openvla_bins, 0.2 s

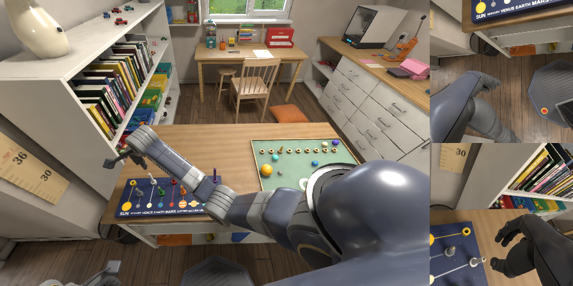R -299 86 654, 1 68 73, -74 -49 47, 27, tips 15 26 125, 24 68 126, 6 68 126, -10 40 66, -21 39 59. L -261 423 417, 31 88 35, 50 16 -85, 96, tips 15 12 123, 21 -106 124, 4 -106 125, -13 -107 122, -28 -104 102. Base. Head -26 48. Camera 729, 0 -67 -74

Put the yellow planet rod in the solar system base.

161 119 142 129 140 141 72 128 128 128 128 128 128 128 128 128 128 128 128 128 128 128 128 128 128 128 128 128 255 128 128 128 128 128 128 128 128 128 128 128 128 128 128 128 128 128 128 128 128
